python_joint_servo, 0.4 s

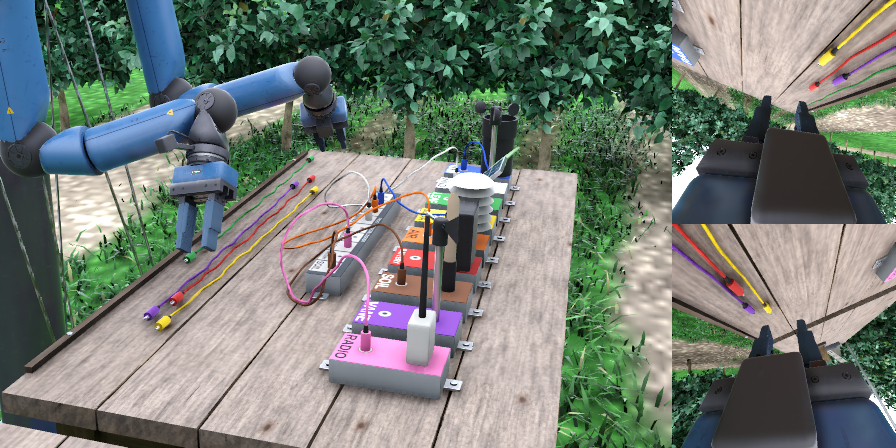R joints -13 -3 113 -40 -107 -79, 425 -278 112, 11 -61 -79, 97 -11 23, 36. L joints -1 4 106 -42 -105 -86, 451 354 122, 0 64 -76, -96 -22 -18, 36. Torso joints 736. Base. Camera 971 -1377 582, -27 90 -34, 96 29 1
right.servo_j([-0.226, -0.058, 1.972, -0.700, -1.862, -1.378])
right.gripper.move(0.036)
left.servo_j([-0.015, 0.063, 1.851, -0.733, -1.841, -1.500])
left.gripper.move(0.036)
torso.move(0.736)
base.move(0.000, 0.000, 0.000)

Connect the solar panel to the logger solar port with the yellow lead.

right.servo_j([-0.171, -0.089, 1.790, -0.884, -1.769, -1.490])
left.servo_j([-0.136, -0.047, 1.741, -0.906, -1.759, -1.514])
